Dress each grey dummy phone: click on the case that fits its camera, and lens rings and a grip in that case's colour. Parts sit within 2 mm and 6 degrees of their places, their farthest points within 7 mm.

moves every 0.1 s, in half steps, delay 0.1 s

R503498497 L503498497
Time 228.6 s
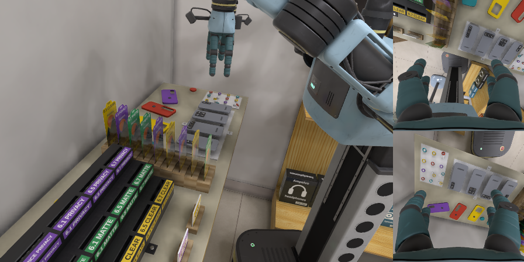C532 R533573513500600500500500400112t519434631i519566631m481566631r481434631e605524537 L518559429500600500500500600112t519566631i519434631m481434631r481566631e544516358

B504503499
B515511497
B527519495
B535525494
B535525494
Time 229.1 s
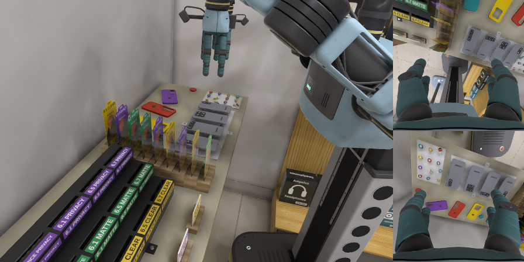C532 R527573508500600500499500400112t519434631i519566631m481566631r481434631e600524533 L511558425500600500501500600112t519566631i519434631m481434631r481566631e538516354

L497502497 B528520495
B515510497
hold
hold
hold
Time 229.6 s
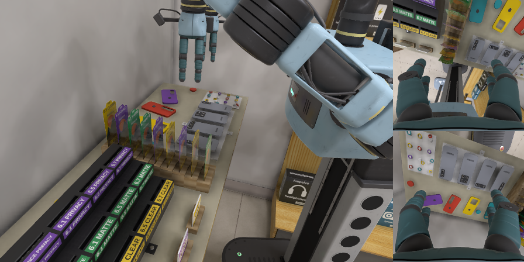C532 R517573502500600500498500400112t519434631i519566631m481566631r481434631e591524525 L501559419500600500502500600112t519566631i519434631m481434631r481566631e525516347

hold
hold
hold
hold
hold
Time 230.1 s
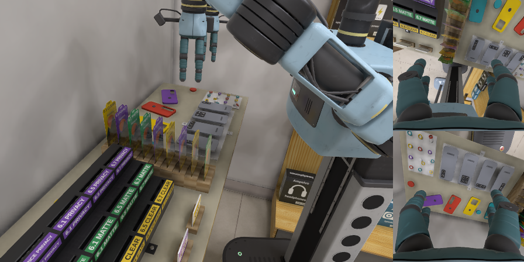C532 R517573502500600500498500400112t519434631i519566631m481566631r481434631e590524525 L500559419501600500502500600112t519566631i519434631m481434631r481566631e525516347

hold
hold
hold
hold
R501500504498498501500
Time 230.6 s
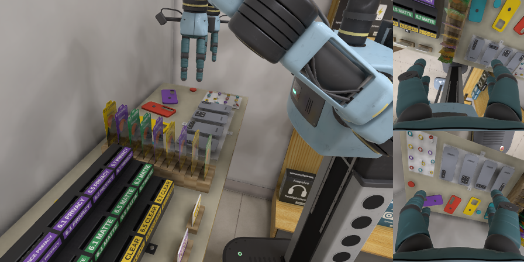C532 R517573502500600500498500400112t519434631i519566631m481566631r481434631e590524525 L500559419500600500502500600112t519566631i519434631m481434631r481566631e525516347

R496502517495494504500
R489508533490486506500
R480518551485478510500
R473532567480468514500e505560522
R467548578479458518500e500576524
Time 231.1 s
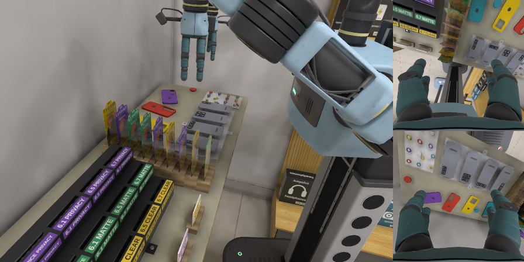C532 R515575508497600493506494400112t519434631i519566631m481566631r481434631e591527526 L501559419500600500502500600112t519566631i519434631m481434631r481566631e525516347

R461568581478448521500e487588524
R454586579481438521500e471594522
R446604570487426522500e455590518
R439614558494416521500e437582509
R434618546503408521500e423574502
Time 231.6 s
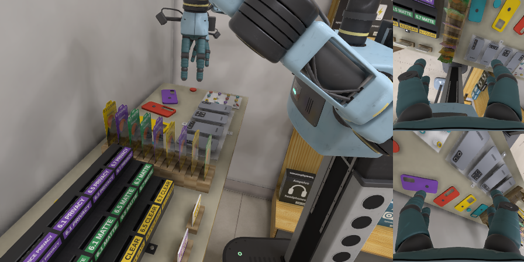C532 R506590523490596475546483413112t519434631i519566631m481566631r481434631e589544531 L501559419500600500502500600112t519566631i519434631m481434631r481566631e525516347

R432612537510402521500e414558495 Le501500504
R432600532517398517500e410542490
R432578534526396515500e405518484 Le501498504
R434554540533400511500e407500480
R444528548536410509500e418486478 Le501498504
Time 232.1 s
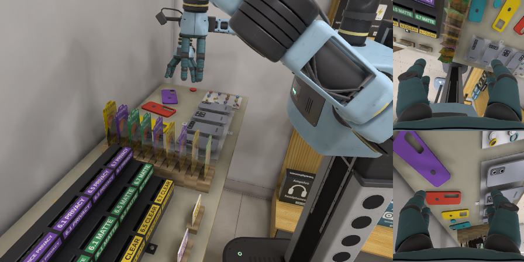C532 R492610531495597476591495460112t519434631i519566631m481566631r481434631e573555530 L501559419500600500502500600112t519566631i519434631m481434631r481566631e525516347

R453508550536422506500e431478478 Le501500504
R463494550534436503500e448478479
R474486543527450501500e460478481
R483486530520466499500e470484486
R493488516e482488492
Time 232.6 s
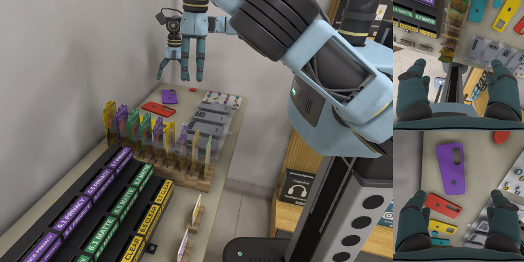C532 R484612541500600496600500506112t519434631i519566631m481566631r481434631e560552526 L500559419500600500502500600112t519566631i519434631m481434631r481566631e526515347

hold
hold
hold
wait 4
R505496496
hold
